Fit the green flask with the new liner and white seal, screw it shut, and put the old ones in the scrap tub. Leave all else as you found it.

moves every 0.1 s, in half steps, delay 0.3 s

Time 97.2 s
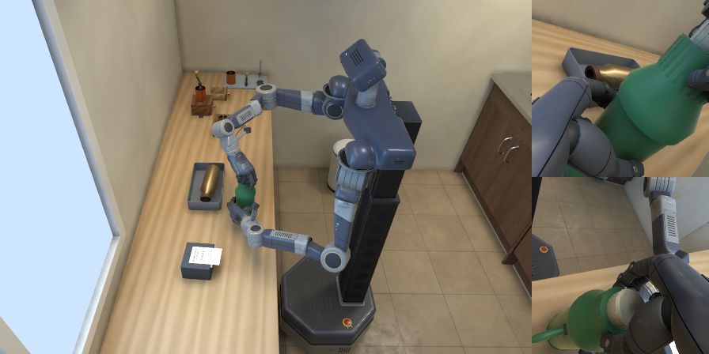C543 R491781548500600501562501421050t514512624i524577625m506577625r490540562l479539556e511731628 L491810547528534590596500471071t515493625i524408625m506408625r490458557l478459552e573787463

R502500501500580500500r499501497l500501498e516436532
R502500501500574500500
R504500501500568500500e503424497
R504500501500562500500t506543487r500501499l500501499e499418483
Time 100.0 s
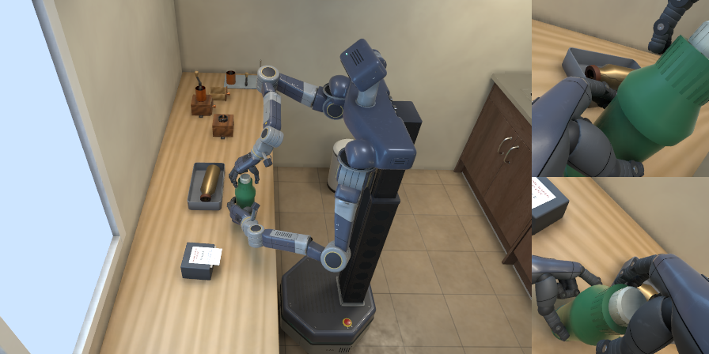C543 R491782548508600502403508479071t515504624i524590626m506590626r490541559l478541553e511709627 L491810547527534590596500471070t515494624i523408625m506408625r490457556l478459551e573787463

R500498500501420498500t500501500r500500502e509522521
R502498501502420501500r500500502
R504498501502418501500l501500501
R504500501500414500500e494548498
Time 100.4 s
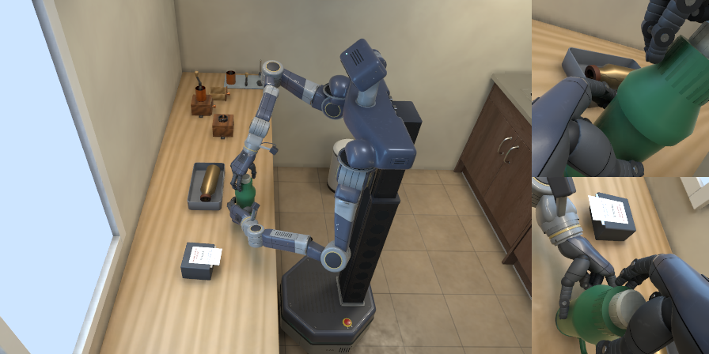C543 R491781548509599510437513423071t515504624i524589625m506590626r490541564l478540557e516709639 L491810547527534590596500471070t515494624i523408625m506408625r490457556l478459551e573786463

R504500501498412501500l500500501
R504500501496406501500l500499501e485548473
R504500501494398498500
R502498501493394496500e474532437
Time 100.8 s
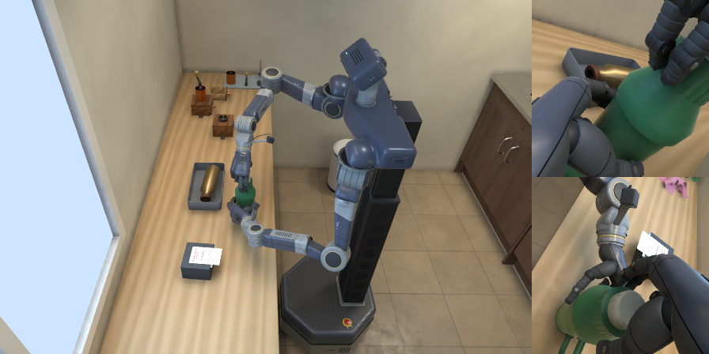C543 R491781548501599513494513401070t515504624i524589625m506589625r490540566l479540558e516717640 L491810547527534590596500471070t515494624i523408625m506408625r490457556l478459551e573786463

R503498503491390493500
R503500503492390491500e471506404
R501500502493394490500
R500498500496428493500
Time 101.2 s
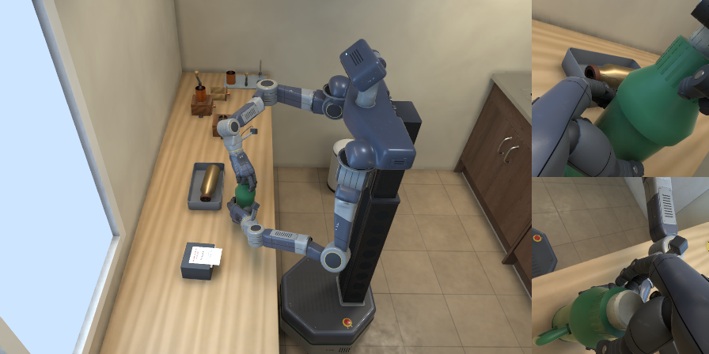C543 R491781548495600506565508425070t515504624i524589625m506589625r490540566l479539559e512727631 L491810547527534590596500471070t515494624i523408625m506408625r490457556l478459551e573787463

R502500501501470498500
R503500503502494501500
hold
hold
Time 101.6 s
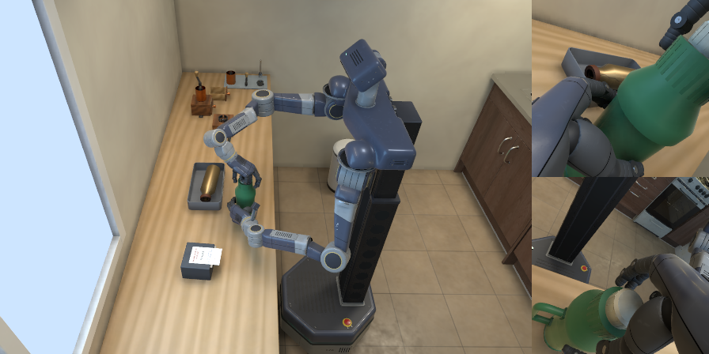C543 R491781548501600499598499478070t515504624i524589625m506589625r490540566l479539559e507728613 L491810547528534590596500471070t515494624i523408625m506408625r490457556l478459551e573787463

hold
Rt500505500i500495500m500495500
R501498502500502500500
R501498502500504500500t500505500m500495500
R501500502499504502500t500504500i500495500m500495500
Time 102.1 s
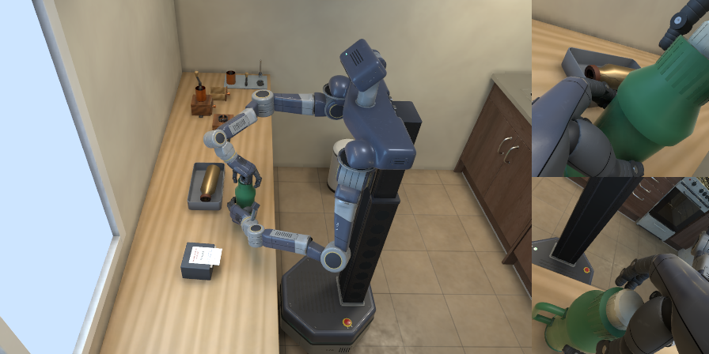C543 R491781548501600500598499479070t515504624i524589625m506589625r490540566l479539559e507728612 L491810547527534590596500471070t515494624i523408625m506408625r490457556l478459551e573787463

R502500501499504502500t500504500i500495500m500495500
Rt500504500i500495500m500495500
R504498501500502500500t500499500i500495500m500495500
R504498501500504500500i500499500m500498500
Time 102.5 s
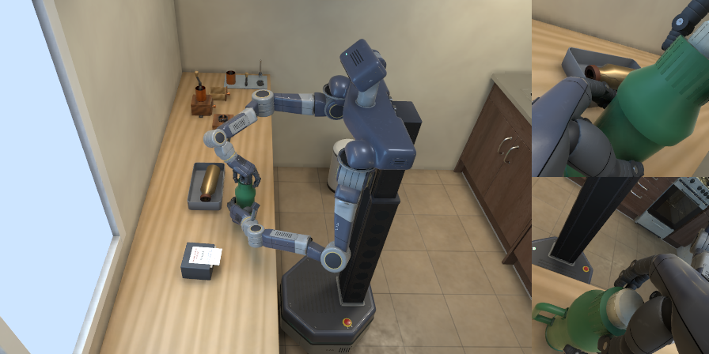C543 R491781548500600500597500477059t515510624i524584625m506583626r490540566l479539559e507728612 L491810547527534590596500471070t515494624i523408625m506408625r490457556l478459551e573787463

Rt501516498i499494499m500493498r500500499l500500499
R501500502500510500500t503533494i499487498m500487496r500500497l501500498e500494506
R501500502500546500500t504543488i498480496m499481494l501501497e510504546
R503500503500586500500m499481494r500500497e520514585
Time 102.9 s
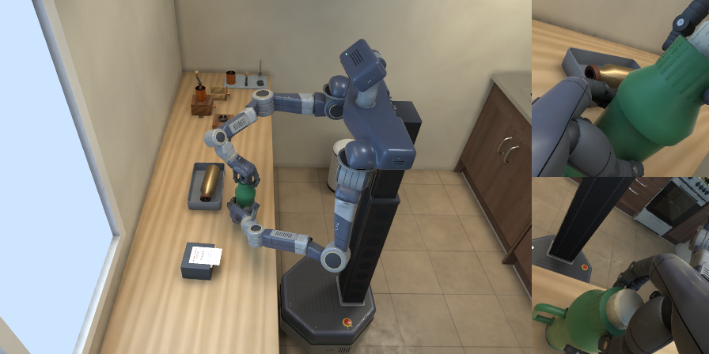C543 R491781548500600500597500474055t515509624i524579626m506579626r490540566l479539559e507728613 L491810547527534590596500471070t515494624i523408625m506408625r490457556l478459551e573787463

R503500503498604499500t504543487i498478495m499478493r500500497l501500498e529510602
R505500504498606499500r500500497l500500498
R506500502500606500500t505542487r500500497l500500498
R504500499500604500500e537476573
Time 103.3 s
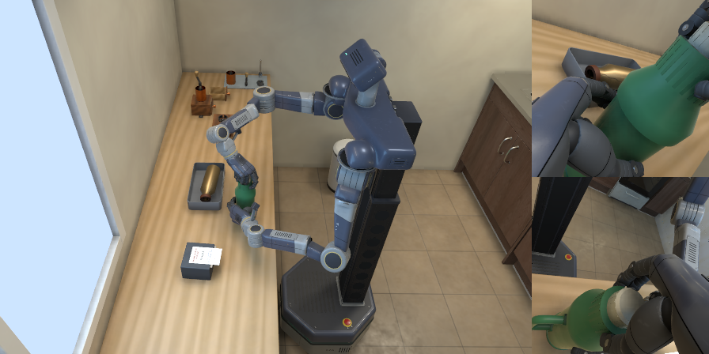C543 R491782548500600501582500443050t514513624i524578625m506578625r490540563l479540556e509729623 L491810547528534590596500471070t515494624i523408625m506408625r490457556l478459551e573786463

R502500499499590502500t506542487r500501497l500501498e528444554
R504500501499578502500e517428528
R504500501500572500500
R504500501500566500500t506542487i497478495r499501498l500501498
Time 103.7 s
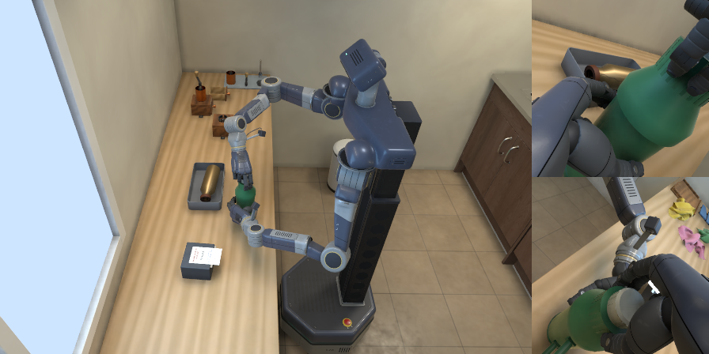C543 R491782548500600501517501401050t513513624i525578625m506578625r490540559l479540554e517727642 L491810547528534590596500471070t515494624i523408625m506408625r490457556l478459551e573786463

R504500501500562500500e499446487
R504500499500560500500e494472486
R504500499500564500500
R504500499502570501500
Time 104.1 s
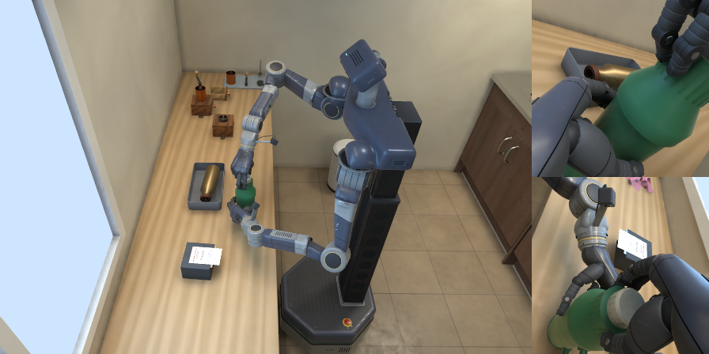C543 R491782549500600500462500407050t514514624i525578625m506578625r490541557l479541552e520711646 L491810547528534590596500471070t515494624i523408625m506408625r490457556l478459551e573787463

R502500499501574502500
R502500499501584502500e465512440
R502500499500598500500
R502500499502608501500e458518390
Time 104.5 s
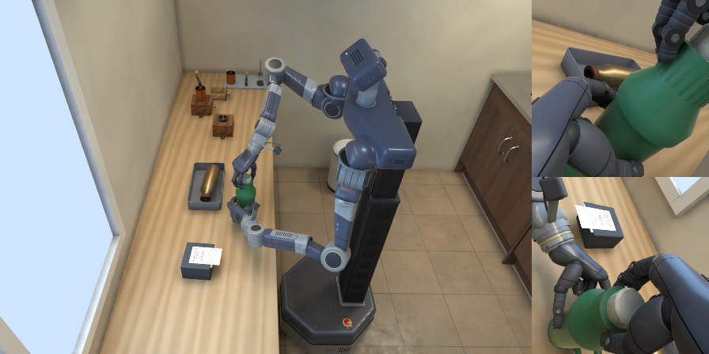C543 R491782549501600500423501436050t514514624i524578625m505578625r490542556l478542551e518708641 L491810547528534590596500471071t515494624i524408625m506408625r490457556l478459551e573787463

R504500499502610501500
R504500499502586501500e480520411
R506498500502542501500
hold
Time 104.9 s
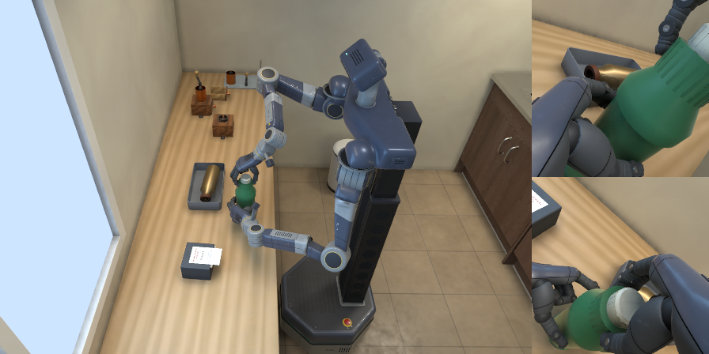C543 R491782549500600499400500502050t514514624i524578625m505578625r490542556l478542551e510711624 L491810547528534590596500471071t515494624i523408625m506408625r490457556l478459551e573786463

hold
hold
R502500501502500499500t502522496i498488498m500489497r500501500
R502500499502502499500t499500500i500499500m500499500r500500499
